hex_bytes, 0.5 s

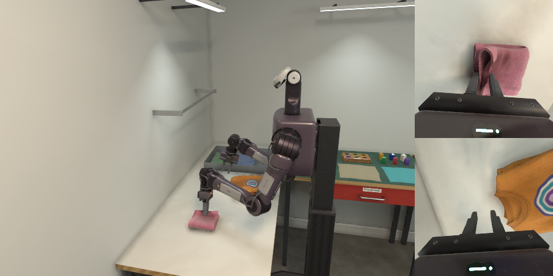R 87 771 1719, -25 97 7, 93 26 -25, 30. L -41 878 1417, -7 96 -27, -25 -28 -93, 23. Base. Camera 1713, -1 31 95, 100 4 0

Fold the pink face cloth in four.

800800800800800800BA680465E797A337F2803C2D800800800
